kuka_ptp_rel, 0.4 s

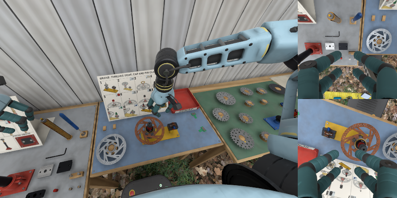R joints 129 39 -121 122 -66 73 143, 379 -122 1022, 0 -1 -100, -31 95 -1, 27, tips 19 -22 131, 19 21 131, -19 21 131, -19 -21 131. L joints 148 82 -127 119 -74 104 -53, 371 352 1097, 0 0 -100, 0 -100 0, 21, tips 19 19 131, 19 -18 131, -19 -18 131, -19 18 131. Torso joints 704. Base. Camera 129 -15 1401, 64 -14 -75, -21 -98 0

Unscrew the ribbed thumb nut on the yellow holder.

R: PTP_REL {A1 -4.24, A2 -7.93, A3 0.89, A4 -3.95, A5 -1.63, A6 -3.47, A7 0.12}
R: GRIP(30.3)
L: PTP_REL {A1 -0.04, A2 0.18, A3 -0.03, A4 0.17, A5 -0.14, A6 -0.03, A7 0.02}
L: GRIP(23.8)
SET_torso({t1 1.0})
